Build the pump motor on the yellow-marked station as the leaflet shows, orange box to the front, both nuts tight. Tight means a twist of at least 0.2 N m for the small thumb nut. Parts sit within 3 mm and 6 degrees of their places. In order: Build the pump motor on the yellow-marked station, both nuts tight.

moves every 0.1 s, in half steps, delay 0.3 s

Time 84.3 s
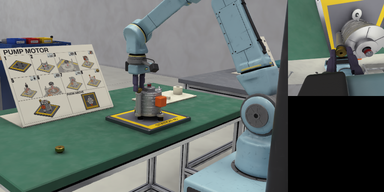C513 R494566543501600499561500579024e553473507

R499500512500610500500
R502500511500610500500
R504500511500612500500
R506500510500612500500
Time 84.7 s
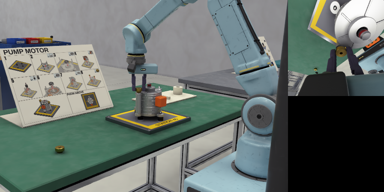C513 R493566546500600499600500498024e549474504

R508500508500610500500
R511500506500614500500
R512500503500612500500
R512500501500614500500e493498484
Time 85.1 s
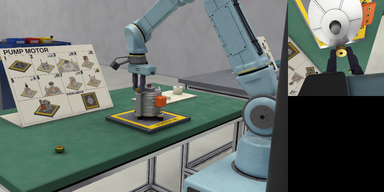C513 R494566548500600499564499423024e546474501

R511500496500612500500
R511500496500600500500
R507500495500586500500
R505500495500562500500
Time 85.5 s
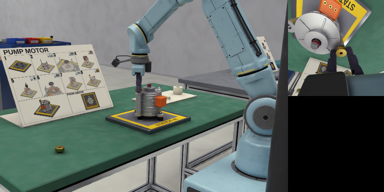C513 R496566548500600500482500402024e544474497

R503500497500532500500
hold
hold
R500500500500500500510
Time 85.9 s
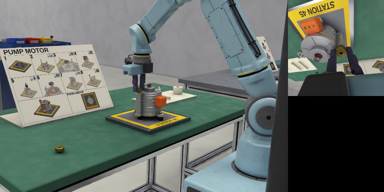C513 R498567548501600500427500431024e542474493

R500500500500500500509
hold
hold
R500500500500492500500
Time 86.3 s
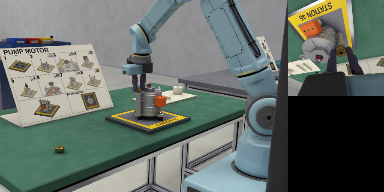C513 R498567547501600500425500434025e542474492

R501500506500468500500
R498500510500440500500
R494500511500416500500
R489500506500400500500
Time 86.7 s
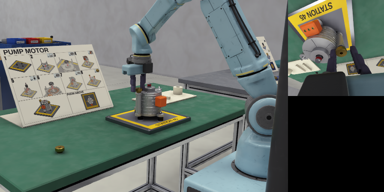C513 R498567548501600500426500433033e542474492

R485500503500392500500
R484498500500386500500
R484500497500388500500
R485500493500386500500
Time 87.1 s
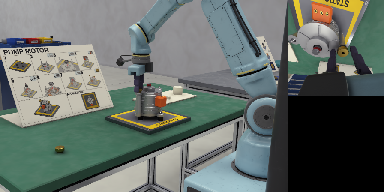C513 R497567549500600500477500403033e543474497

R486500491500386500500
R488500489500386498500
R493500486500388498500
R496500483500388500500
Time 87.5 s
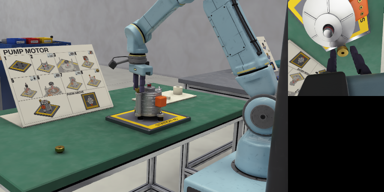C513 R493566549500600499559500419033e546474501

R500500484500388500500
R503500484500386500500
R507500487500392500500
R509500488500394500500
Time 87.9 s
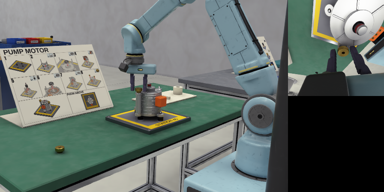C513 R492566546500600499600500492033e548474504

R510500490500394500500
R512500490500392500500
R516500493500394500500
R515500497500396500500
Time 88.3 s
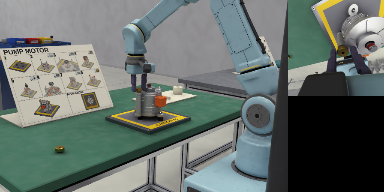C513 R493566543500600499572500570033e552473506

R514500501500398500500e523500517
R514500503500398500500e524502520
R515500507500398500500
R512500509500398500500
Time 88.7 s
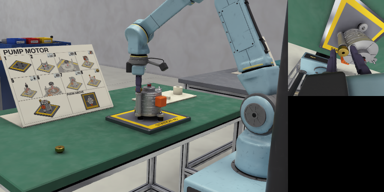C513 R496566541501600499499501600033e557472508

R510500510500406500500
R506500511500418500500
R500500508500444500497
R497500505500472500500
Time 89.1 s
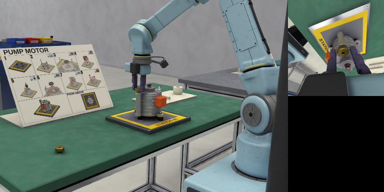C513 R499566543501600500429501570033e562473513

R495500503500492500487
hold
hold
R500500500500502500491
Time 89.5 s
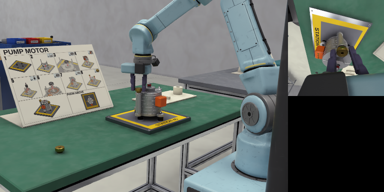C513 R499566544501600500405501532030e563474516

R500500498500512500500
R499500496500534500500
R497500493500560500500
R493500492500584500500
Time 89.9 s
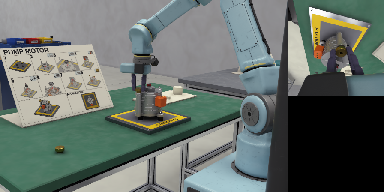C513 R499566545501600500405501532024e563474516

R492500492500598500500
R491500494500600500500
R489500495500602500500
R488500497500600500500
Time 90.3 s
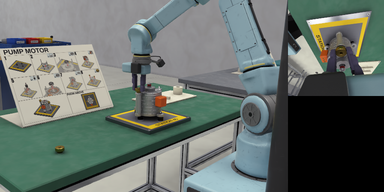C513 R498566543501600500428501569024e561473513

R488500499500604500500
R489500502500604500500
R489500504500606500500
R490500506500606500500
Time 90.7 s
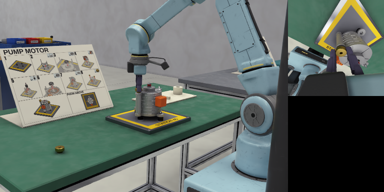C513 R496566542501600499497501600024e557473509

R490500508500608500500
R492500508500608500500
R496500509500606500500
R497500512500608500500
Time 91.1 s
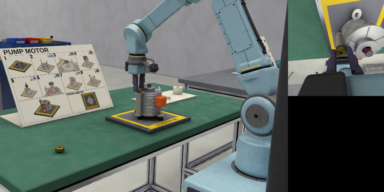C513 R494566543501600499570500572024e553473506

R499500512500610500500
R502500511500614500500
R504500511500614500500
R506500510500612500500
